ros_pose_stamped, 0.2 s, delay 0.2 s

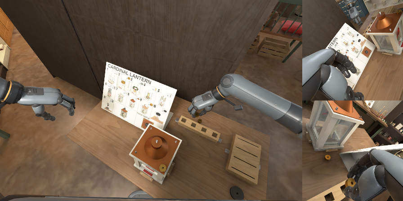R 496 -223 1003, 1 -1 -100, -8 100 -1, 16, tips 17 30 123, 25 63 125, 6 62 124, -14 43 56. L 385 329 1168, -1 1 -100, -50 87 1, 45, tips 17 -16 123, 26 -77 125, 6 -77 125, -13 -40 66. Base. Head 1 53. Camera 124 1 1600, 60 1 -80, 2 -100 0
right_pose: {position: {x: 0.4957, y: -0.2234, z: 1.0034}, orientation: {x: -0.042, y: 0.999, z: -0.003, w: 0.005}}
right_gripper: {position: 0.0164}
right_thumb: {thumb_x: 0.0167, thumb_y: 0.0295, thumb_z: 0.1233}
right_index: {index_x: 0.0250, index_y: 0.0631, index_z: 0.1247}
right_middle: {middle_x: 0.0056, middle_y: 0.0618, middle_z: 0.1243}
right_ring: {ring_x: -0.0135, ring_y: 0.0425, ring_z: 0.0562}
left_pose: {position: {x: 0.3849, y: 0.3291, z: 1.1681}, orientation: {x: 0.258, y: -0.966, z: -0.003, w: 0.002}}
left_gripper: {position: 0.0446}
left_thumb: {thumb_x: 0.0169, thumb_y: -0.0162, thumb_z: 0.1234}
left_index: {index_x: 0.0263, index_y: -0.0772, index_z: 0.1248}
left_middle: {middle_x: 0.0056, middle_y: -0.0773, middle_z: 0.1248}
left_ring: {ring_x: -0.0131, ring_y: -0.0403, ring_z: 0.0664}
base: {forward: 0.0000, left: 0.0000, turn_left: 0.000}
head: {pan: 0.016, tilt: 0.921}

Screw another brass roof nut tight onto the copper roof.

right_pose: {position: {x: 0.4356, y: -0.2056, z: 1.0489}, orientation: {x: -0.288, y: 0.958, z: 0.001, w: 0.000}}
right_gripper: {position: 0.0014}
right_thumb: {thumb_x: 0.0182, thumb_y: 0.0423, thumb_z: 0.1194}
right_index: {index_x: 0.0245, index_y: 0.0570, index_z: 0.1230}
right_middle: {middle_x: 0.0056, middle_y: 0.0558, middle_z: 0.1221}
right_ring: {ring_x: -0.0134, ring_y: 0.0426, ring_z: 0.0561}
left_pose: {position: {x: 0.3851, y: 0.3296, z: 1.1680}, orientation: {x: 0.258, y: -0.966, z: -0.003, w: 0.002}}
left_thumb: {thumb_x: 0.0168, thumb_y: -0.0163, thumb_z: 0.1234}
left_index: {index_x: 0.0268, index_y: -0.0770, index_z: 0.1248}
left_middle: {middle_x: 0.0056, middle_y: -0.0771, middle_z: 0.1248}
left_ring: {ring_x: -0.0133, ring_y: -0.0402, ring_z: 0.0662}
